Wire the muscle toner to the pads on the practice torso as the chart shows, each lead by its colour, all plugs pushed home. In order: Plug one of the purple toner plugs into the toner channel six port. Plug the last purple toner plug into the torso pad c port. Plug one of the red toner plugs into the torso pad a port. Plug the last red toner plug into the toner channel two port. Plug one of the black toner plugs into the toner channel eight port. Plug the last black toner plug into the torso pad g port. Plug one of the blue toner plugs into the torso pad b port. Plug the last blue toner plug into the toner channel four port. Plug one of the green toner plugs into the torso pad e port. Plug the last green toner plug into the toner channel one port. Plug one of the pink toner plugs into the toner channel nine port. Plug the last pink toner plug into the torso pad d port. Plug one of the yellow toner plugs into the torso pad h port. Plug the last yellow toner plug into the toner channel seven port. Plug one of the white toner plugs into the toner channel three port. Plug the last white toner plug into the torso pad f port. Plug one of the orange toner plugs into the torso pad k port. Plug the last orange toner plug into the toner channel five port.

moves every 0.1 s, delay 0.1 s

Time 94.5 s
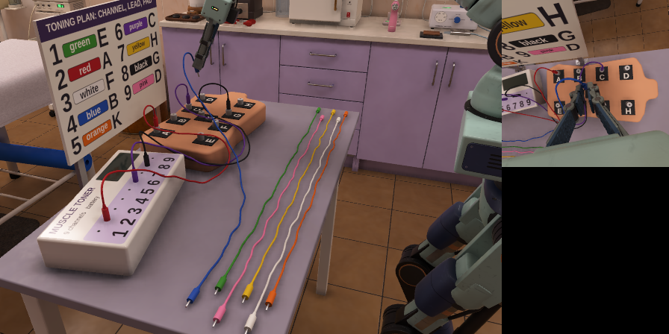C529 R460581544459591504518503598010e568500510

R469524491503511511500
R478532495503508508500
R486534497502505505500
R493534500502503503500
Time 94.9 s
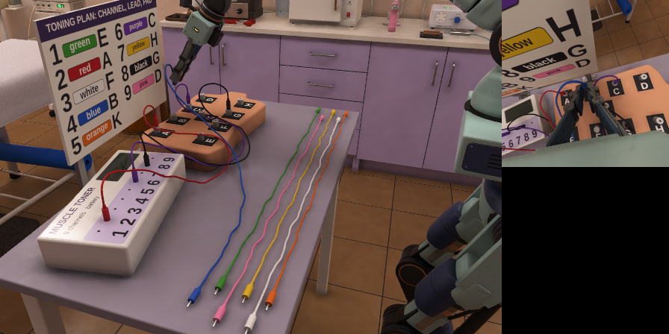C529 R446590540447584515533504594010e562502504

R497531500
R499522499
R500514500500500500500
R501507501
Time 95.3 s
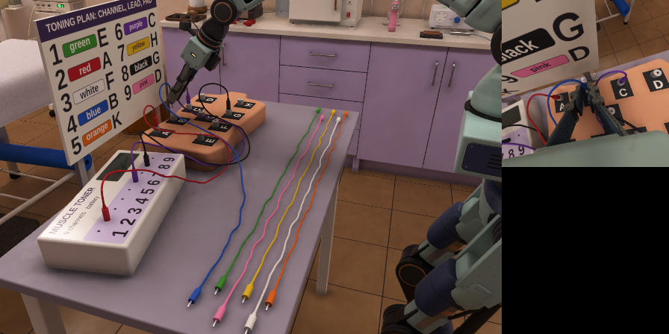C529 R444603539445582517535503594010e557508503

hold
hold
R500500500
hold
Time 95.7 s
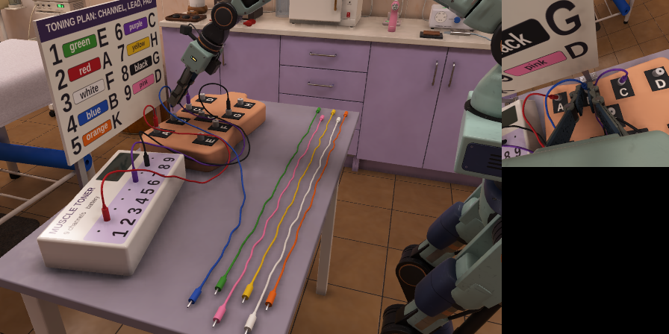C529 R444604539445582517535504594010e557509503

hold
hold
R501502499500500501500
R501504499
R501505500
